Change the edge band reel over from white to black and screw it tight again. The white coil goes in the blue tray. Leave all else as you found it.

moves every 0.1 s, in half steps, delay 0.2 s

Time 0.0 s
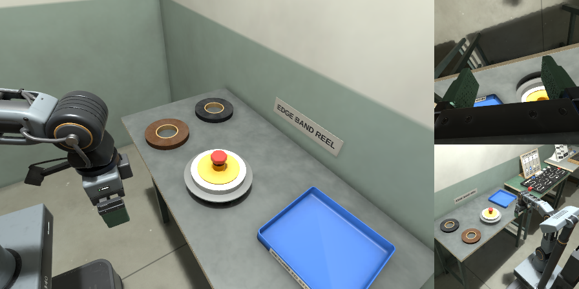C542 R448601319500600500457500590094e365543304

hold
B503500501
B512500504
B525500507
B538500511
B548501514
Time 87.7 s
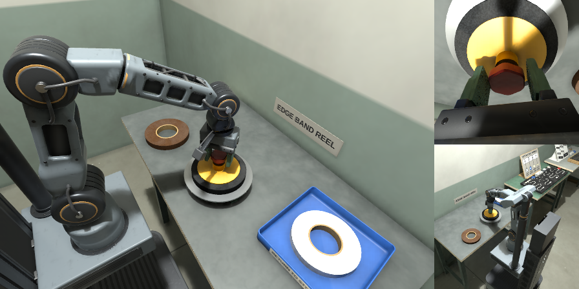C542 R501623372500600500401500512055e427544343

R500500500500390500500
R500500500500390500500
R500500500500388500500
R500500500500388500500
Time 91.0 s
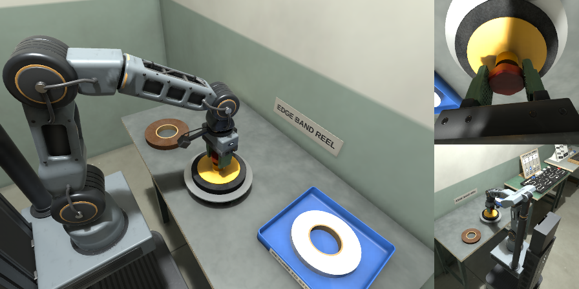C542 R500623372500600500468500595045e427544343

R503500499500612500500
R503500499498612499500
R503500499498612499500
R501500498500610500500
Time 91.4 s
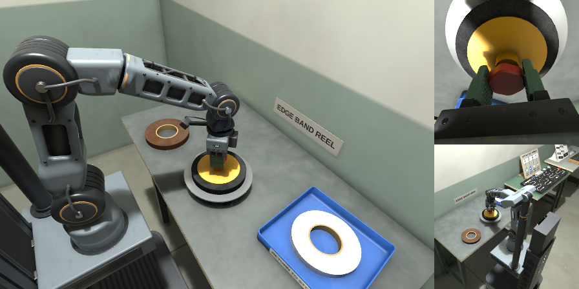C542 R500623372500600500537500593045e427544343

R501500498499612502500
R501500498499614502500
R501500498499612502500
R501500498499610502500
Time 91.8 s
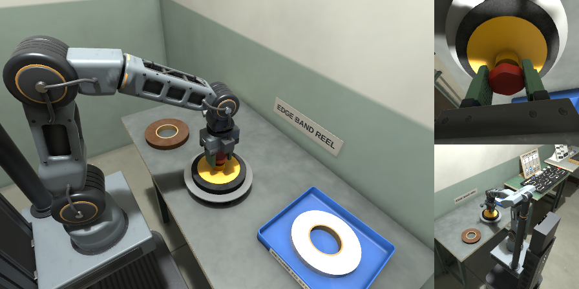C542 R501623372500600500593500538045e427544343

R501500498499604502500
R501500498499566502500
R501500498499526502500
hold
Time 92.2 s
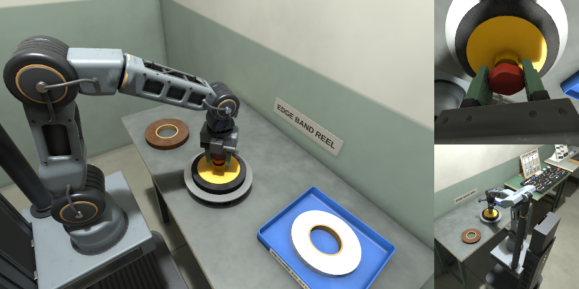C542 R501623372500600500593500464045e427544343

hold
R501500498500500500510
hold
hold
hold
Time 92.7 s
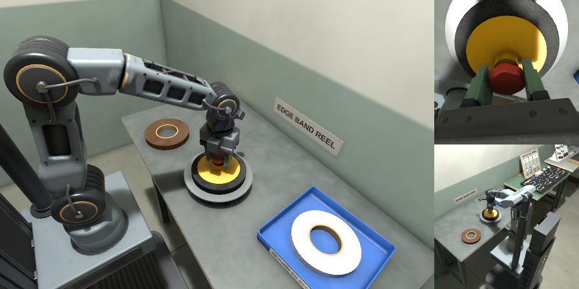C542 R501623372500600500591500459045e427544343

hold
hold
R500500500500492500500
R500500500500454500500
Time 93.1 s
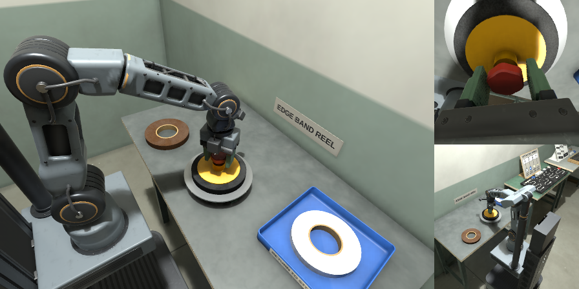C542 R501623371500600500591500459055e427544343

R500500500500414500500
R500500500500394500500
R500500500500390500500
R500500500500388500500
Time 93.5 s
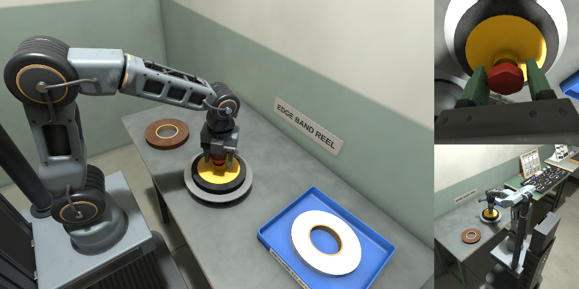C542 R501623371500600500600500499055e427544343

R500500500500388500500
R500500500500388500500
R500500500499388502500
R500500500499388502500
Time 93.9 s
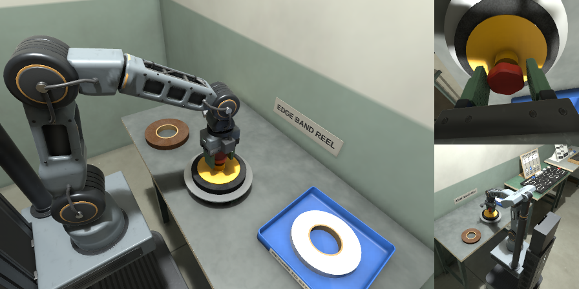C542 R501623372500600500570500571055e427544343

R500500500500388500500
R500500500500390500500
R500500500500390500500
R500500500502390501500
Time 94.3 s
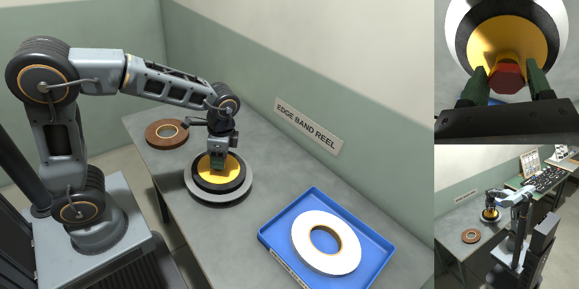C542 R501623372500600500496500600055e427544343

R498500499502388501500
R500500500500388500500
R500500500500388500500
R500500500500388500500
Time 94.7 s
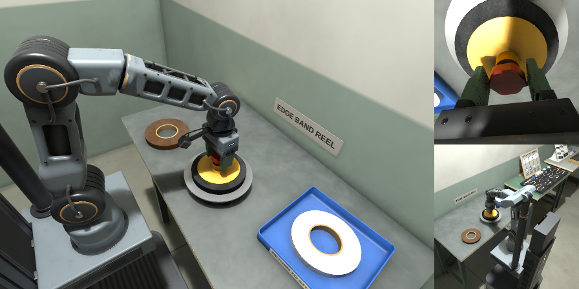C542 R501623371500600500426500567055e427544343

R500500500500388500500
R500500500500390500500
R500500500500388500500
R500500500500388500500
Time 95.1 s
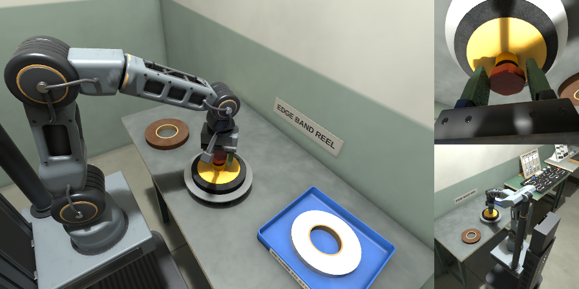C542 R501623372500600500400500493055e427544343

R500500500500388500500
R500500500500388500500
R500500500502388501500
R500500500502390501500
